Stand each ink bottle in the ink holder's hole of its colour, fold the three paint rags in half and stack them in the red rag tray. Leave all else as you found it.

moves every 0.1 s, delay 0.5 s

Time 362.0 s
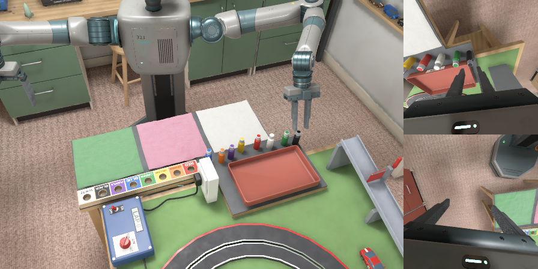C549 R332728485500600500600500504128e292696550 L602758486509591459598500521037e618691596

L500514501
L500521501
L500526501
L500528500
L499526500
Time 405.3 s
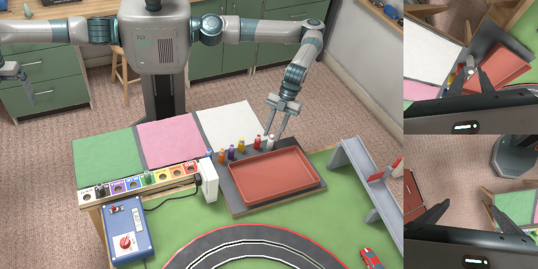C549 R332728485500600500600500504128e292695551 L573767481478591465584500446039e620711583

L500507501
L500507501
L500507501
L500506501
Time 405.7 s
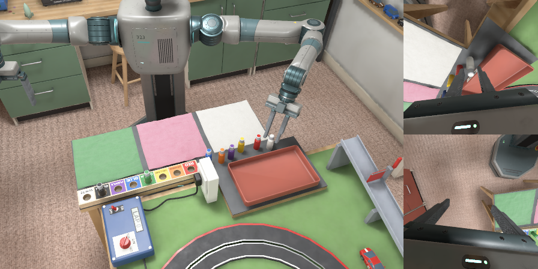C549 R332728485500600500600500504128e292695551 L573769481477591465584500446039e620711583

L500505501
L500503501
hold
hold
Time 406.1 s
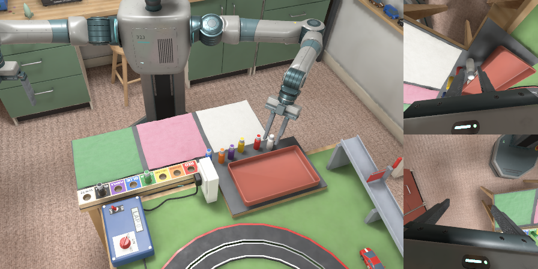C549 R332728485500600500600500504128e292695551 L573772481477591465584500446039e620711583

hold
L500499501500500500496
hold
hold
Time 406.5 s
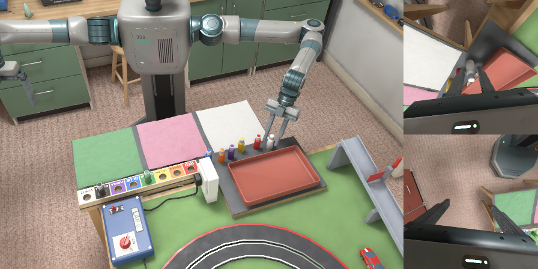C549 R332728485500600500600500504128e292695551 L573774481478591465584500446039e620711583

L499499501500500500496
hold
L499499501500500500496
L500499500
L500500500500500500496
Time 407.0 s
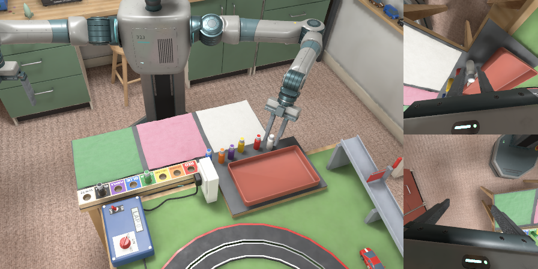C549 R332728485500600500600500504128e292695551 L573774481478591465584500446035e620711583

hold
L500500501499500500496
hold
hold
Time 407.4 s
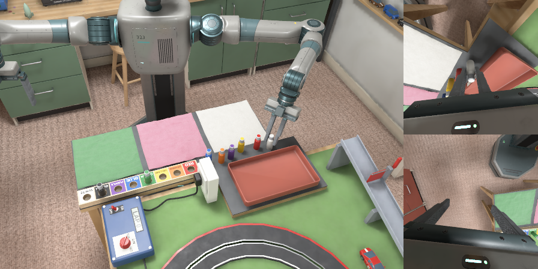C549 R332728485500600500600500504128e292695551 L573773481478591465584500446027e620711583

hold
hold
hold
hold
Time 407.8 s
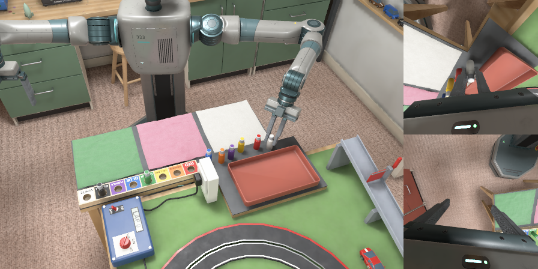C549 R332728485500600500600500504128e292695551 L573774481477591464584500446025e620711583

L500492501
L500484501
L500471500
L500462501
L500453500
L498450500
L489449497
L478452493501501500500
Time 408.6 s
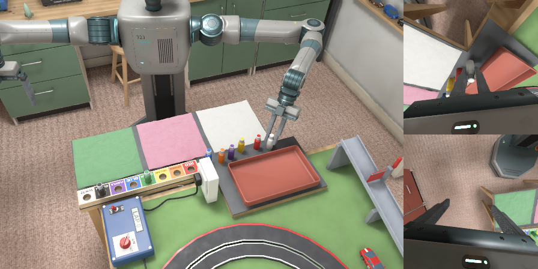C549 R332728485500600500600500504128e292695551 L573771481477591464584500446024e620711584

L461465487
L449480482e492511444
L441493479e487512439
L439497478
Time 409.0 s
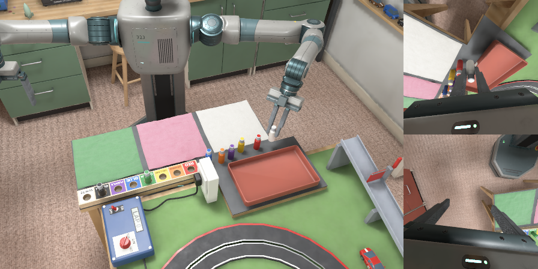C549 R332728485500600500600500504128e292695551 L573758481478591464584500446024e620710582

L438499479
L438499479499501501500
L438499478
L438499478
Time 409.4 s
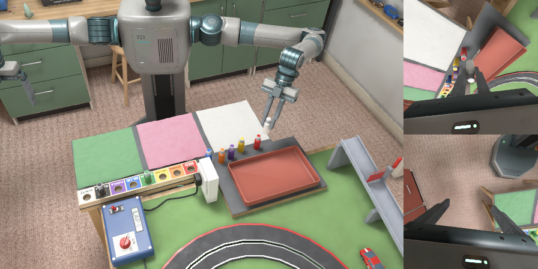C549 R332728485500600500600500504128e292695551 L561746476477591465584500446024e618714564

L438499478500501500500
L438499479
L438499479500501500500
L438499479
